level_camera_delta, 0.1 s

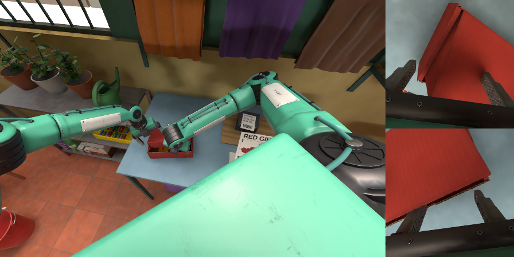R -70 684 365, 0 97 25, 97 6 -25, 80. L -206 675 425, 24 97 0, 90 -22 38, 110. Base. Head -30 54. Camera 791, 0 81 58, 100 0 0

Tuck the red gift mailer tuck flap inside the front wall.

R500508495500501500501 L499510494500501501500 B500500500
